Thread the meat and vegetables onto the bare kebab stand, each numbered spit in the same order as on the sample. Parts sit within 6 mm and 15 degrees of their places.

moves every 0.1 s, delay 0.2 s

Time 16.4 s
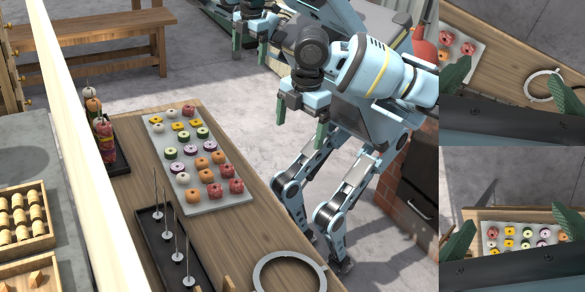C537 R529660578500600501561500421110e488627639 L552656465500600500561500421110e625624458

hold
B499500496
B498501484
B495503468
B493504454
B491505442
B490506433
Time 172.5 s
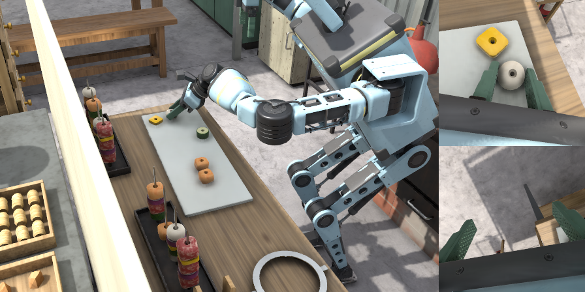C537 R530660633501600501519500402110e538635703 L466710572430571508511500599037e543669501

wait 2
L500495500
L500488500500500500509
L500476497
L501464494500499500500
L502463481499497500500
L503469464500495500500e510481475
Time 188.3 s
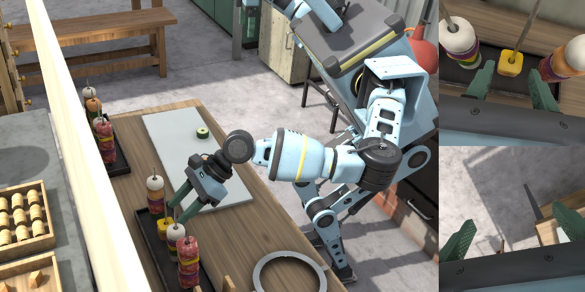C537 R530660633501600501519500402110e538635703 L484692440434570473462500593049e598661447

L509495525500519500500
L506497526500519500500
L505499526500519500500
L503499526500519500500
L503500524500519500500
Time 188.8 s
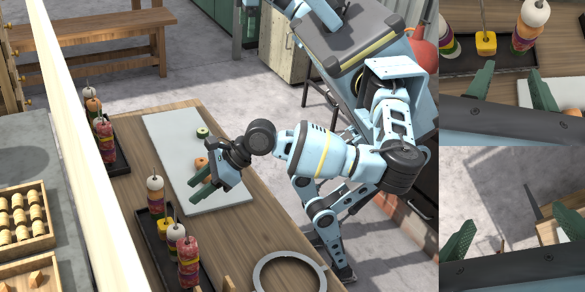C537 R530660633501600501519500402110e538635703 L490688453429571497495500600049e605661445

L504500524500519500500
L504501524500519500500
L504503523500519500500e496500501
L503504523500519500500e495499501
L504506523500519500500
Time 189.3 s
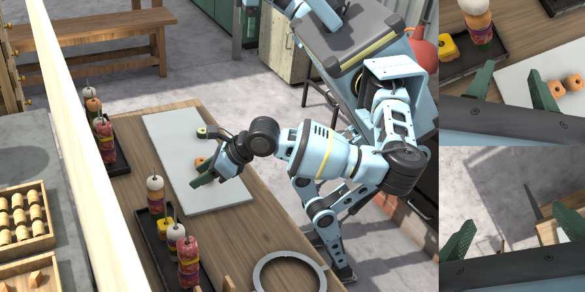C537 R530660633501600501519500402110e538634703 L492688466433571521530500595049e604662445

L504507524500519500500
L504507524500519500500
L505509525500519499500
L505510525500519500500
L504511525500518500500
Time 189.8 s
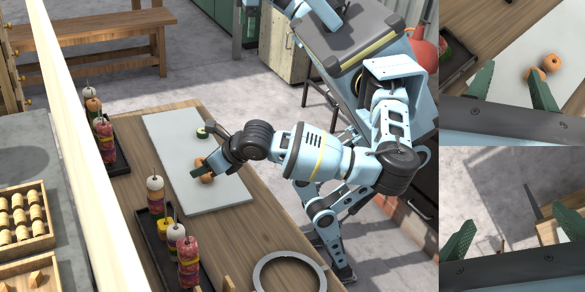C537 R530660633501600501519501402110e538634703 L494692479444571543561500579049e600664446

L504515524500517500500
L504518520500515500500
L503518513500509500500
L501515508
L501508504
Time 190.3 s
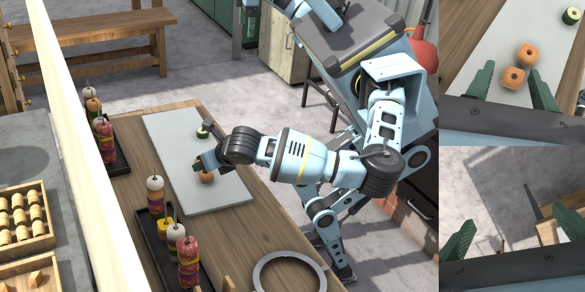C537 R530660633501600501519500402110e538634703 L497699491460571558582500557049e595668448

hold
L500500499
hold
hold
hold
L500501501500502500500
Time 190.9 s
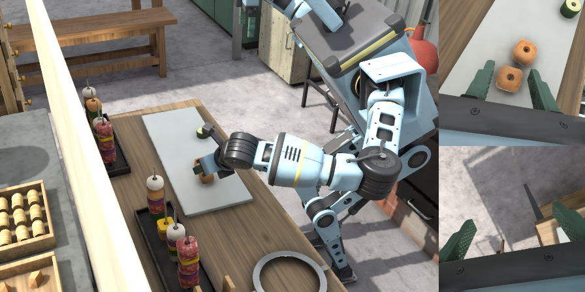C537 R530660633501600501519500402110e538634703 L497702492460571558583500556049e595668448

L500503501501504500500
L501504501501505500500
L501505500
L500506500
L500506500
L500506500
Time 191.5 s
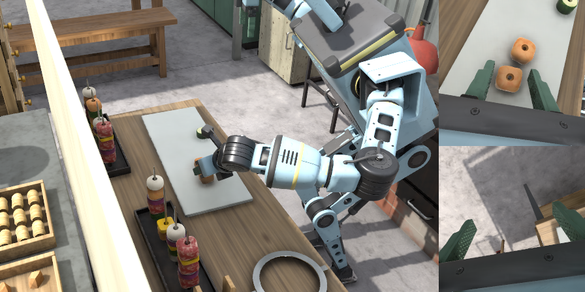C537 R530660633501600501519500402110e538634703 L497704493464570561586500551049e593670449

L500506500
L500506500
L500506500499501500497
L500506500
L500506500500500500497e499498500
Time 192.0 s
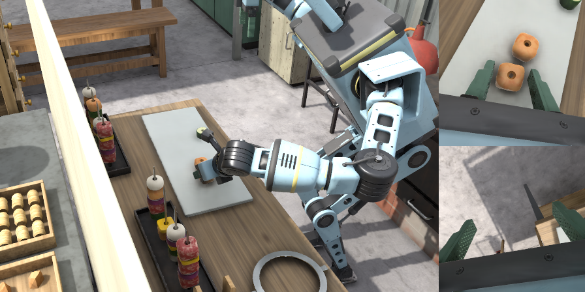C537 R530660633501600501519500402110e538634703 L497707493464571561586500551047e593671449

L500505500
L500503500500500500497
hold
L500500500500500500497
hold
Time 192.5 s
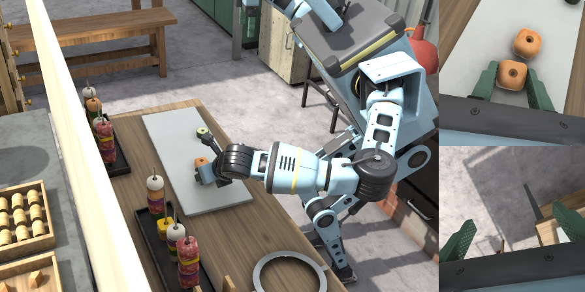C537 R530660633501600501519500402110e538634703 L497710493464571561586500551040e593670449

L500500500500500500497
L500500500
L500498500
L500492500
L500484499500499500500
L499472497500497500500
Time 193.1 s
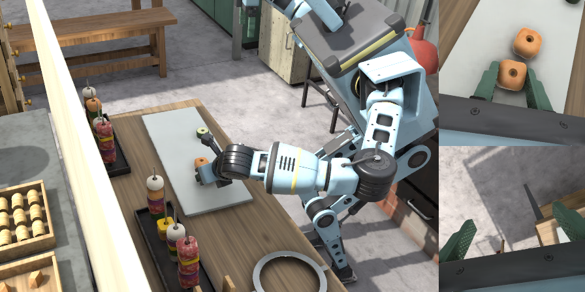C537 R530660633501600501519500402110e538634703 L497709493464571561586500551036e593670449

L498464494500493500500
L497466489500488500500
L496473483500483500500
L494480480500481500500
L494484478501481500500
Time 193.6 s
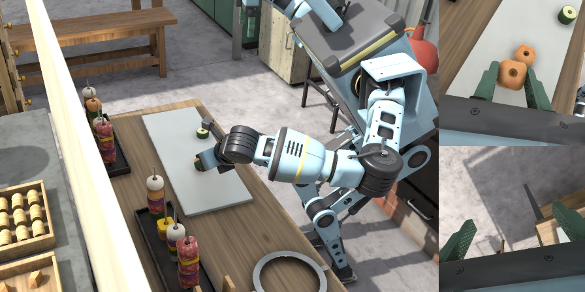C537 R530660633501600501519500402110e538634703 L496694489456571555579500562036e596665447

L494486478501481500500
L494487477500481500500
L494487478499481500500
L494488479500481500500
L495488479500480500500
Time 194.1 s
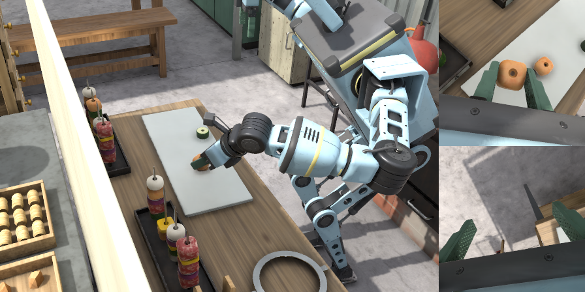C537 R530660633501600501519500402110e538634703 L493686477440571537552500585036e601661446

L495488479500480500500e504492499
L495487479500481500500
L495488479500481500500
L494488479500481500500
L494488478500481500500
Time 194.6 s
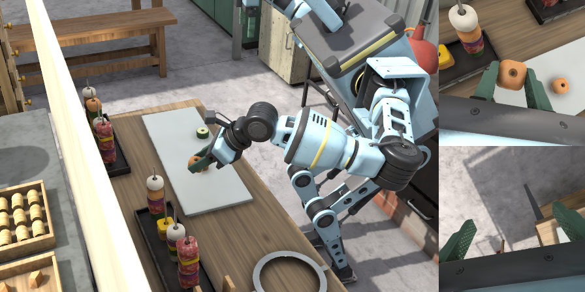C537 R530660633501600501519501402110e538635703 L490679466431571513518500598036e602658446

L495487477500481500500
L495487477500480500500
L494485475500480500500
L494484473500481500500
L494483471500483500500
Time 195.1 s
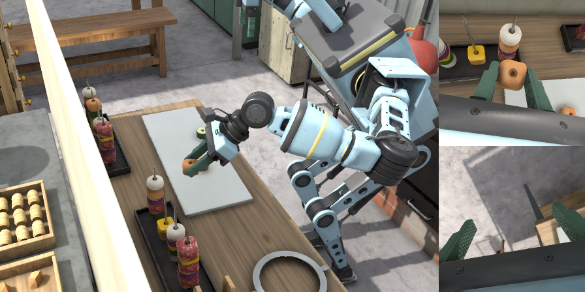C537 R530660633501600501519501402110e538635703 L487672454430571488482500598036e597655447

L494483471500486500500
L494487477
L496491485e494492503
L499495492
L500498498
